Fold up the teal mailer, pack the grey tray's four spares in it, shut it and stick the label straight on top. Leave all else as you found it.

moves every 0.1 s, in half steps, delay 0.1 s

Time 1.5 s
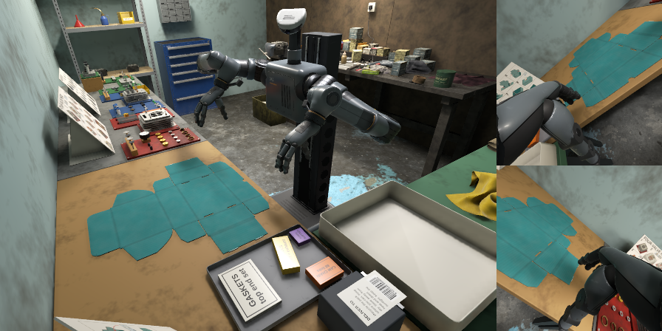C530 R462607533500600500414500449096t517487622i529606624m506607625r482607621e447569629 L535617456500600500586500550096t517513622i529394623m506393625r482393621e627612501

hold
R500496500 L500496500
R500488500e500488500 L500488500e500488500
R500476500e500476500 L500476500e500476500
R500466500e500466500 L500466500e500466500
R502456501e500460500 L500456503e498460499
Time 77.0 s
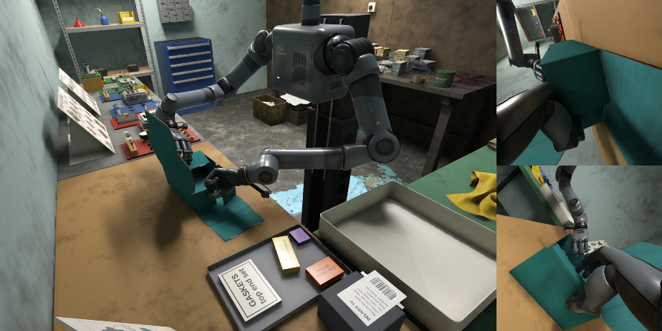C530 R434631487499588452565464433051t517514624i527582625m506581624r485578621e471591592 L462637440421543456551506414000t515463606i524448607m506455563r486457556e598602444

R494522492520510520500t499504499i500495499m500497500r500496500
R492528491517508517500t499504500i500496500m500496500
R491538495514506515500t500504500i500496500r500497500
R490542499509504511500t500504500m500497500r500497500
R487534502503504505500t501504500i500496500m500497500r500497500
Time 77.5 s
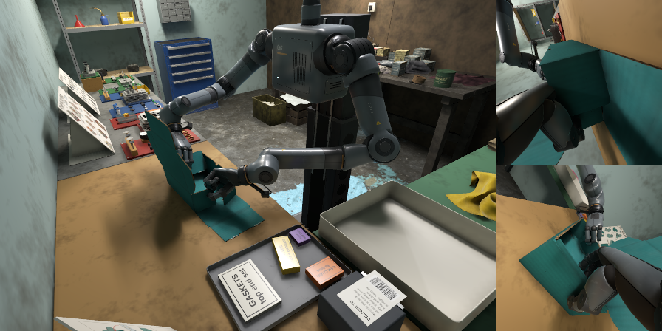C530 R433637486481592466563485424042t517519623i526577624m506577624r485574621e471590593 L462637440421543456551506414000t515463606i524448607m506455563r486457556e598602444

R487524502500502503500t500504500i500496500r500497500
R490516502t500504499m500497500
R492512501t500504499i500495500m500497500r500498500
R490510502t501505499i500495500m500497500r500498500 L495528496
Rt501505500i499494500m500497500r500498500
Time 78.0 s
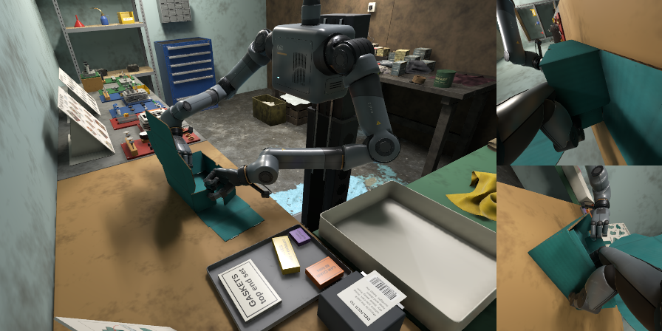C530 R431641487478592467563487423033t517524622i526575624m506572624r485570621e472591593 L462637440421544456551506414000t515463606i524448607m506455563r486457556e598602444

Rt500506499i499493499m500497500r500498500
R494504498t500506499i499492499m500496500r500498500 L494504498500500500500
Rt500508499i499491499m500496500r500497500
Rt501508498m500496499
Rt501510498i499491498m500496499r500498500
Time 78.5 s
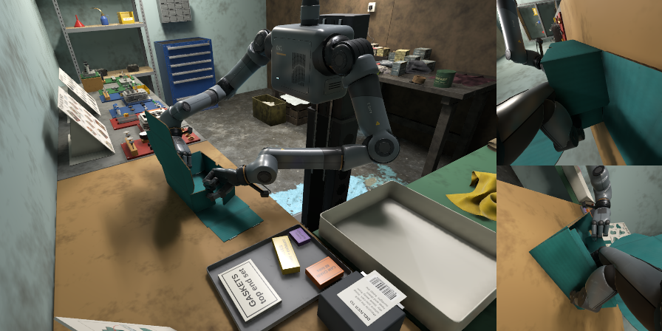C530 R431641487479592467563487423026t517528622i526571625m506569624r486567621e472591594 L461637440422545457551507414000t516463606i524448608m506455563r486457556e597602443

Rt502512497i499490498m500495499r500498500
R500502497t502512497i499489498r500498500 L500506500
R501502498t502514497i499489498m500495499r500498500
R503502500498498499500t502515496m500495498r500498500 L500506500497500500500
R502502501t503517495i499489497m500494498
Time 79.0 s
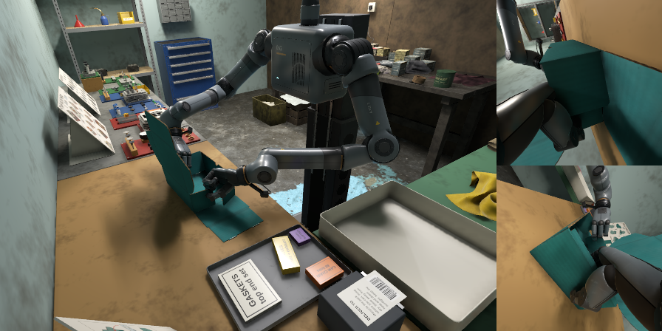C530 R431642487478592467563487423023t516529622i526569625m506567624r486565621e472591594 L461637440422545457551507414000t516463606i524448608m506455563r486457556e597602443

R499504502t503518495i499488497r500498500 Lt504484492i499515490
R497504503t503519495i499487497r500496499
R497504503t504519494m500494498
R495506503t504519494i499486496m500493498r500495498
R493506505t504520493i499486496m500492498
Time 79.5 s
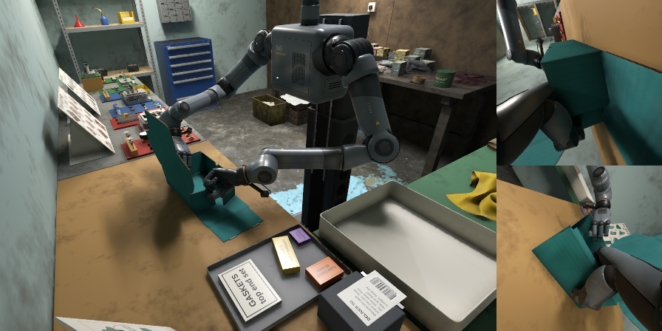C530 R430642488479592466563487424017t516532622i525567625m506566624r486563621e472591594 L461637440422545457551507414000t516462607i524448608m506455563r486457556e598602443

hold
R497504503t505519493i499485495m500492497
hold
Rt506520493i499484495m500491497r500495498
hold
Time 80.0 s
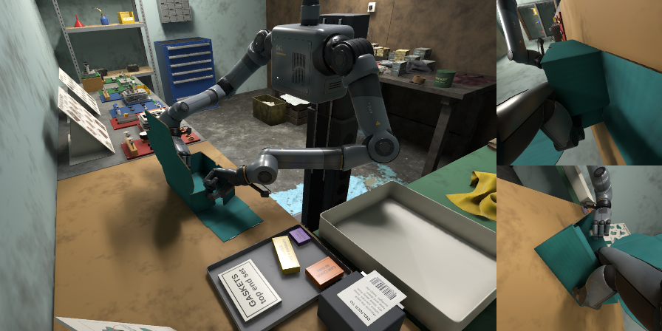C530 R430642489479592466563487424012t516536621i525565624m506564624r486563621e472591594 L461637440422545457551507414000t516462607i524448608m506455563r486457556e598602443

Rt506521492i499484495m500491497
hold
R500508500497500503500t506518493i499486495
R500516500493500508500t506517494i499487496m500492497r500496499
R500522500491500511500t506516494i499488496m500493497
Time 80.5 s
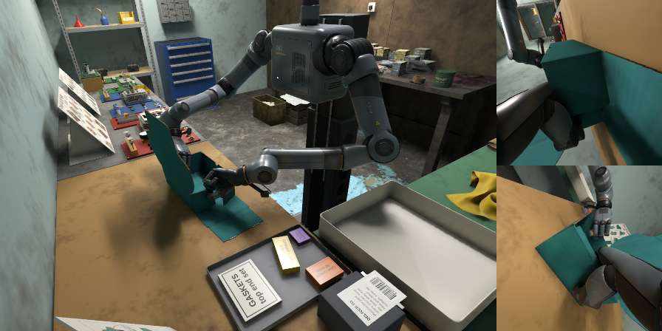C530 R429643489478591466564487424009t516537621i525563624m506562624r486562620e472591594 L461637440422545457551507414000t516462607i524448608m506455563r486457556e598602443

R501528498491500511500t506515495
R501530498492500509500t505514495i499492497m500496498r500497499
R504536498494500510500t502514495i499492497m500497499r500498500 Li499515488
R504540498494500510500
R504542498493498508500
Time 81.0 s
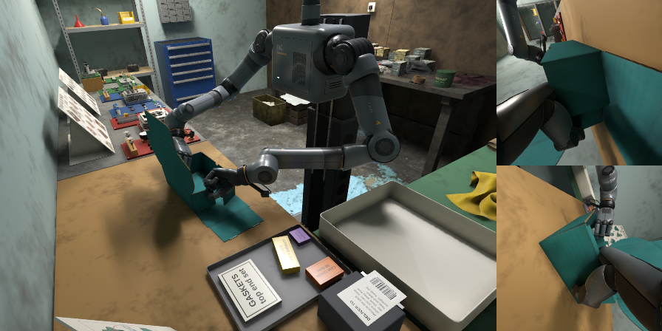C530 R429643489469586460564487424004t518538621i525559623m506559623r486560620e475593597 L462636440421545457551506414000t516462607i524448609m506455563r486457556e597602443

R504542498493498508500t502513495 L497506497
Rr500497499
hold
Ri500494498
hold
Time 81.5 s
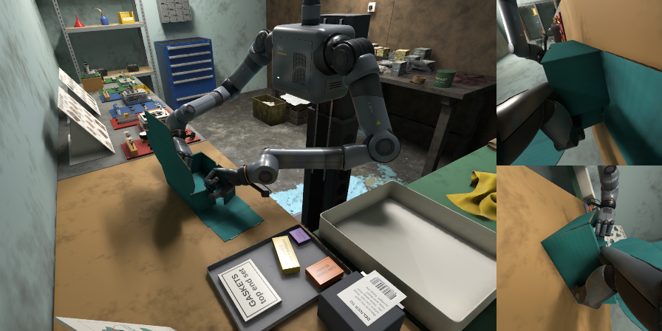C530 R429644489468585458564487424004t516538621i525558623m506559623r486559621e476594597 L462636440422544457551506414000t516462607i524448609m506455563r486457556e598602443

hold
R500522500500498503500 L495492496503500497500
R500508500503498500500 L495478496505500494500t503488494i499512492
R500506500t503515495i499492497m500496499 L494480498503500497500t501496498i500504497
Ri499491497 L497490497t500501500i500499500
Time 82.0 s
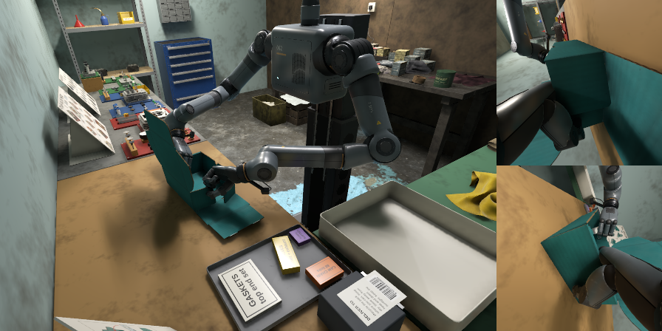C530 R429644489470586460564487424005t516538621i525559623m506559623r486559621e475593597 L462635440423548458551508414000t516462607i524448609m506455563r486457556e598601442

R502508501497500503500i499490497m500495499 L500494497t500502500
Rt502512496i499492497m500496498r500498500 L498496499500500500500t500501500
Rt501504499i500497499m500499499r500499500 L495496506t500501500i500499500
Rt500501500i500500499m500500499 L491492513501500496500t500503500i500497500
Rt500500499i500501500m500501500r500501500 L489480522504500490500t501509501i501490500m500501504r500501503
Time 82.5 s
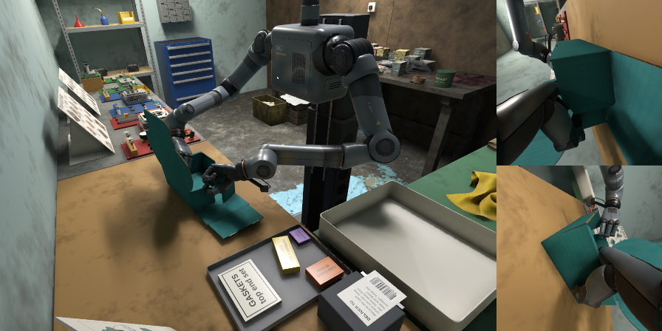C530 R429643489470586459564487425005t517537621i525559624m506560624r486559621e476593598 L461632440423548458551507414000t516464607i525446609m506455563r486457556e597601442

R500504500t500501499i500499500r500500499 L487464521507498485500i501492500m500500506r500502506
R500484500500500500500t500501499i500501500r500501500 L499450502514498481500t501505500m500500506r500503507e480494483
R500454500504500498500t500499500i500503500m500503500r500503500 L511444481521500476500t501501500i500498500m500500506r500501506e486474456
R501420498512502492500t500491501i501509500m500508500r499506499 L526460470525500474500t501499500m500500505r500500505
R507400495520502486500t500492501i500505500m500505500r499507500 L534482466527498475500i500499500m500500505
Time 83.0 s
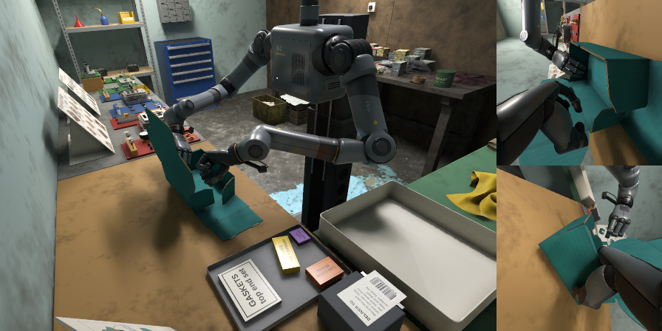C530 R429639489470587461564488424009t516536621i525561624m506561624r486561621e474592598 L461623442432563463553508415008t517472607i525438609m506456570r487460563e593601439

R512404486524502484500t500489502i501508501m500508501r499510500 L539496465528496477500i500499500
R518420476525502487500t500494501i500503501m500504501r500505501 L539500465528496477500t500501500i500499500
R530454460519502490500t500492501i501506501m500507501r499507500 L537504463528498477500i500499500
R539486446514502493500t500497500i500502500m500502500r500501500 L536506462525498477500i500499500
R540508442512502495500t500493500i501506500m500506500r499506500 L535512459525496477500
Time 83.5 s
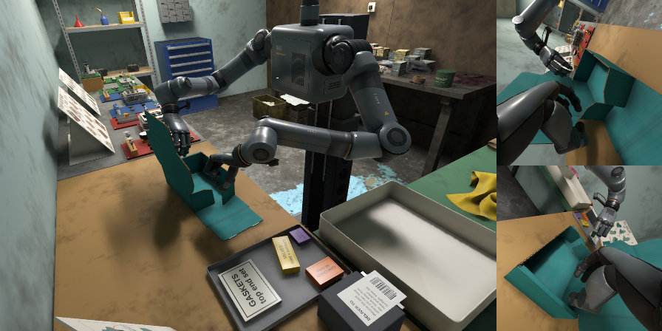C530 R435618483481596481561496421032t516523623i526571625m506572625r485572621e464583591 L473622432451586483558517420009t517472608i525436609m506456575r487459566e596591429

R539522446511502496500t500498500i500502500m500502500r500501500 L535518459527496475500
R526556464507502498500t500493500i501506500m500506500r499506500 L534526458525496474500
R513588482t500498500i500502500m500502500r500502500 L531534455524496473500
R507604495t500494500i501506500m500505500r500505500 L529538454524496473500
R504600498498500499500m500504500 L529542454522496472500
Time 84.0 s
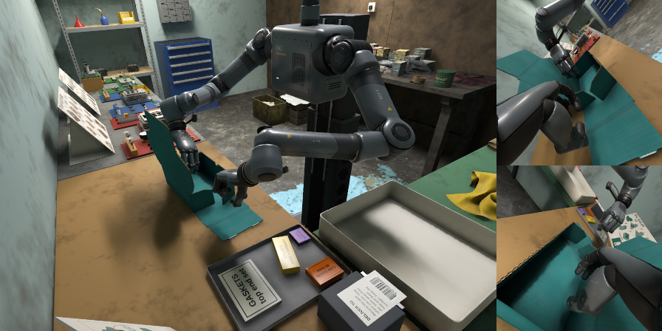C530 R443629473483598489560501420044t516517623i526577625m506577625r485577621e464586579 L482628422471596501565521427010t517472608i526436609m506456575r487459566e594586425

R502580501r500503500 L529546454522496472500
R502554501i500501500 L528548455521496473500
R502526501 L521554470514496481500
L509556487508498488500
R497520503504500501500i500503501 L501538496
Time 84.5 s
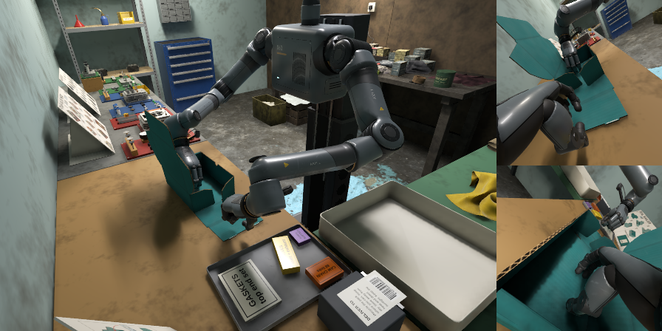C530 R443645472484598486560499420050t516513623i526578624m506581625r484581621e468591578 L491642411495598520572518433010t517472608i526436609m506456575r487459567e586586422

L498512496501500498500
Ri500504501
Ri500505501
hold
hold
Ri501506501 L495504496
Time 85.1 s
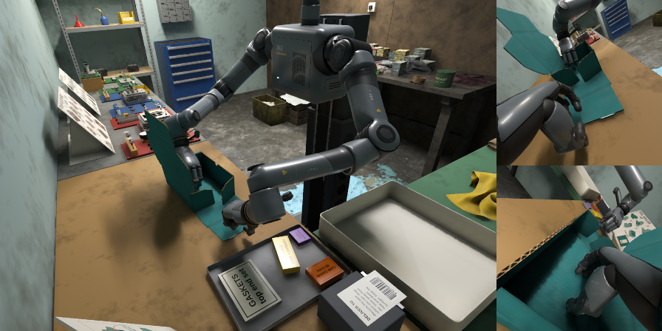C530 R443645472485598486560498420050t516513623i526578624m506581625r484581621e468591578 L491645411496598521573517433010t517472608i526436609m506456575r487459567e584587423

hold
Ri501507501
Ri501507502
Ri501508502
hold
R499524502 L497504497
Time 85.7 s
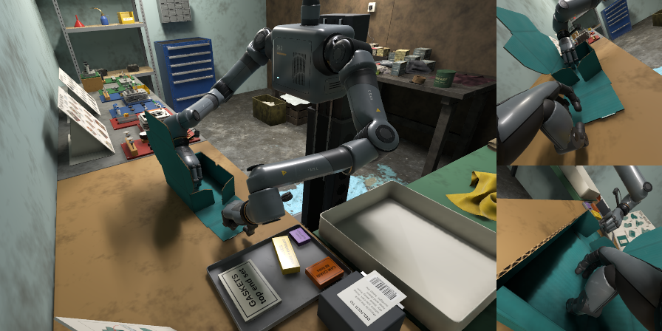C530 R443645473485598486560498420050t516513623i526579625m506581625r484581621e468591578 L491645411496598521573517433010t517472608i526436609m506456575r487459567e583587423

R499530502i501509500
R500532503
Ri501510500
R499534502
Ri501511500
hold
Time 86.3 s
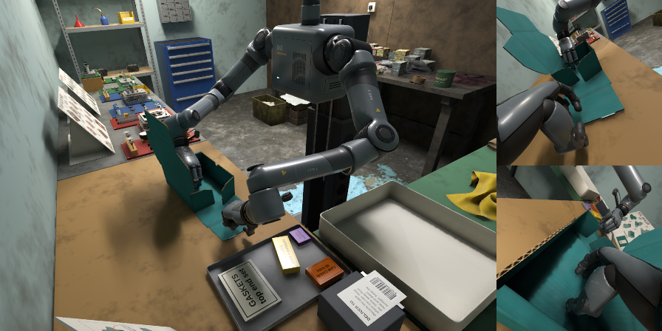C530 R443645472485598485560497420050t516513623i526578625m506581625r484581621e468591578 L491645411496598521573517433010t517472608i526436609m506456575r487459567e583587423

hold
Ri501512501
R499532504 L490498518505498507500
R499534504i501513501 L478486553513496519500
L469482579519496527500
L462484586522496530500
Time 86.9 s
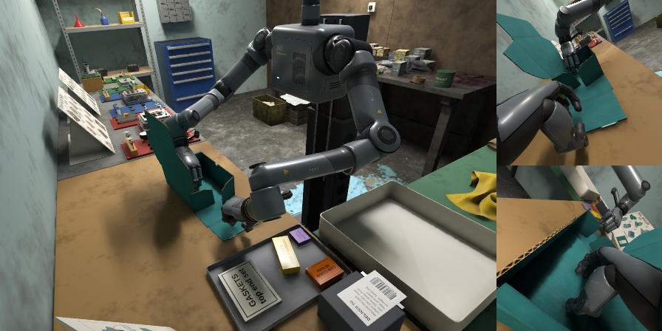C530 R443645473485598485561497420051t516513623i527579624m506581625r484581621e468591578 L488643417489596525572525435010t517472608i526436609m506456575r487459567e586589425

Ri501513501 L456492584520496526500
R500536503 L452500577518498519500
L452504564512498510500
Ri501514501 L460506550506500505500
L465506544502500501500
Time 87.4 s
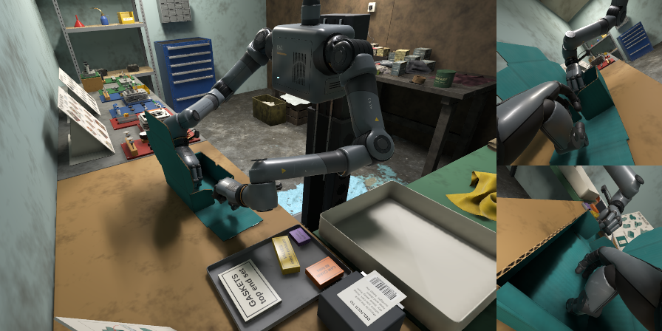C530 R443645473485598485560497420051t516513623i527580624m506581625r484581621e468591578 L477640440469587539566549443010t517472608i526436609m506456575r487459567e587598434

L466504542
L478502526
L497504497
Ri501514500 L515504468498500499500
R501538498 L530504444497500495500
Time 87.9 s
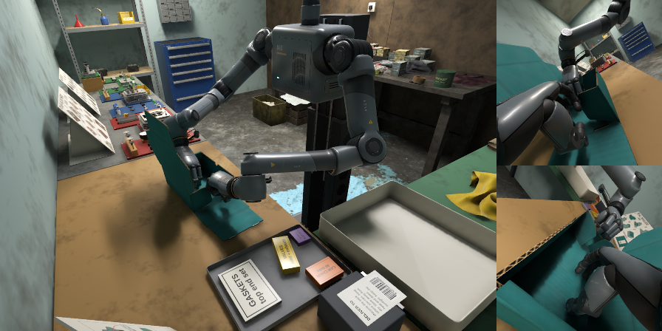C530 R443645473485598485560496420051t516513623i527580625m506581625r484581621e468591578 L472640448469586539566550444010t517472608i526436609m506456575r487459567e584600437

L536504434494502492500
L536504428492502491500
Ri501515500 L533508425491502486500e509470468
L528512421486502483500
L527516417483502480500
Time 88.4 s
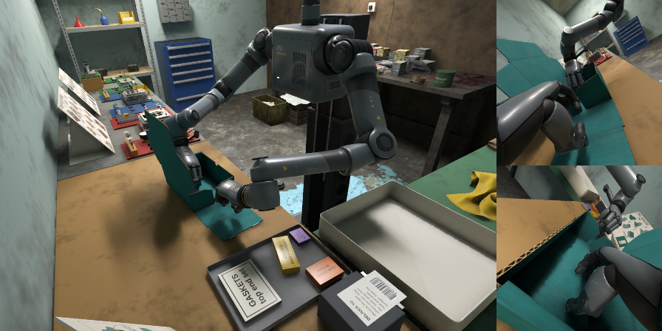C530 R443645473486598485561497420051t516513623i527580625m506581625r484581621e468591578 L481640434474590535568542440010t517472608i526436609m506456575r487459567e588594431

L525518416481502479500
R502538501i501516499 L520524428485502481500
L513534448488502487500
L508534470492502491500
L500518484
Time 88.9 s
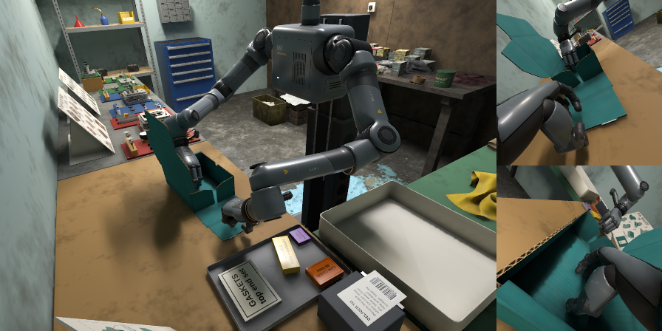C530 R443645473485598485561497420051t516513623i527580624m506581625r484581621e468591578 L490646413491598520572520434010t517472608i526436609m506456575r487459567e585588424

hold
Rt501500501
hold
Ri501516501
hold
Rt501499500 L494508495
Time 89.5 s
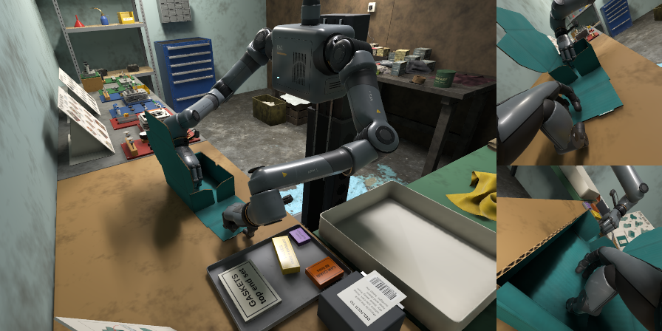C530 R443645473485598485560498420051t516513624i527580624m506581625r484581621e468591578 L490648411493598518572517433010t517472608i526436609m506456575r487459567e584588424

hold
hold
hold
L497506495
L497514495
L495522496
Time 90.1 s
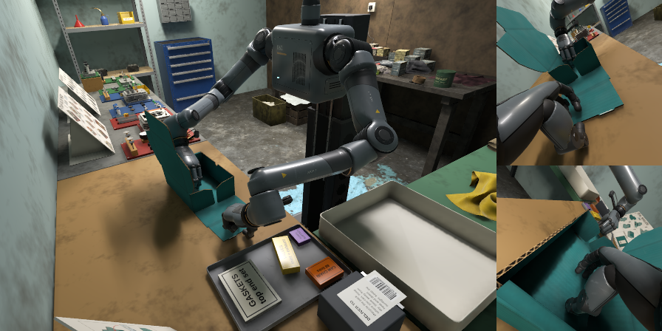C530 R443645473485598485561497420051t517513624i527580625m506581625r484581621e468591578 L490648411493598518572517433010t517472608i526436609m506456575r487459567e583588424

Ri502517499 L495524496
L497522497
Rt500500499 L493520502
L490516505t499501502
L489512506
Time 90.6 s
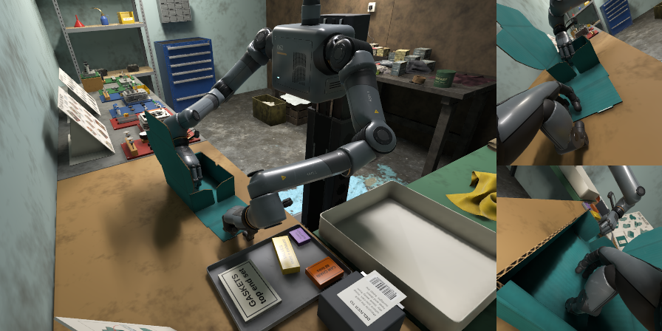C530 R443645473485598485560497420052t517513624i527581625m506581625r484581621e468591578 L490650411493598517573517433009t518471606i526436609m506456575r487459567e583589425

L491512508
Rt500500501 L491512508t499501502
L492512506
Lt499501502
Lt499501502
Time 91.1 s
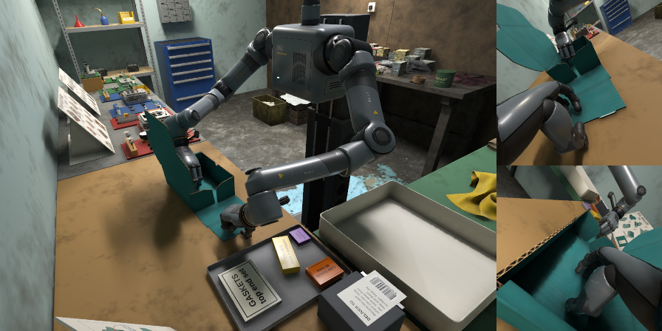C530 R443645473485598485560497420052t517513623i527581624m506581625r484581621e468591578 L488650413493598517573517433010t517472607i526436609m506456575r487459567e582589425

L494514500t500500502
hold
L494514500
L495514503
L493512505
Rt500500499 L492512506t500498501
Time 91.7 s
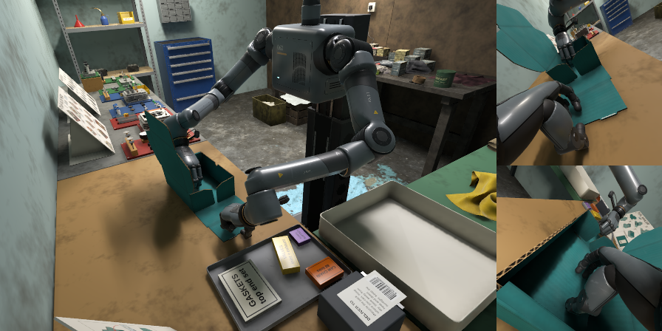C530 R443645473485598485560497420051t517513624i527581624m506581625r484581621e468591578 L488650413493598517573517433011t517474608i526436609m506456575r487459567e582589425

hold
Ri502517500 L490514505t501496500
hold
Lt501494499
Rt500500501
L493514505t501493498
L495510506t501492498
L496506505507500501500
